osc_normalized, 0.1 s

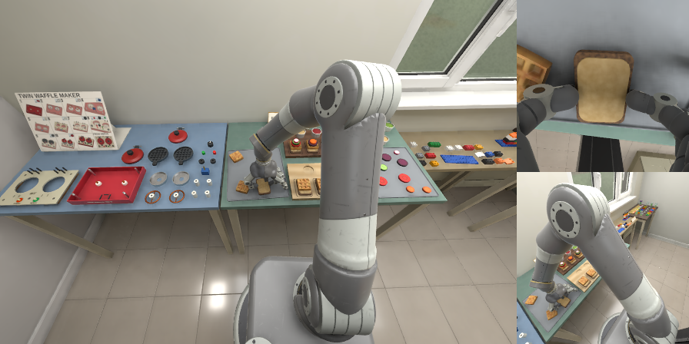R 518 155 26, 1 -2 -100, 21 -98 2, 48, tips 0 -37 161, 30 102 173, 0 34 161, -30 101 173. Base. Camera 15 160 778, 61 2 -79, 4 -100 0

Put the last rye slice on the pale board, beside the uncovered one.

[0.001, -0.006, 0.070, 0.000, 0.000, 0.000, 0.57, 0.000, 0.000, 0.000, 0.000, -0.016, 0.008, 0.000, 0.000, 0.000, 0.000, 0.000, 0.000, 0.000, 0.000, 0.000]
